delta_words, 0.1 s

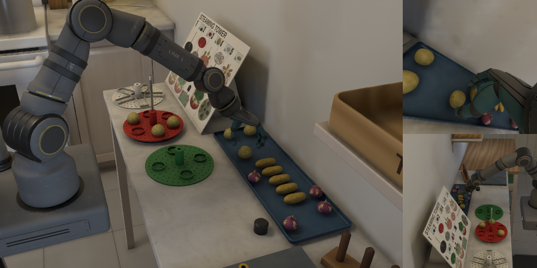R 129 585 901, 0 100 0, 100 0 -7, 52, tips 12 7 104, 18 72 106, 3 72 105. Base. Camera 639, 0 53 85, 100 -1 0

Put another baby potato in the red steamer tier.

R down 21 near 1 close 9t500504500i500496500m500496500 B500500500
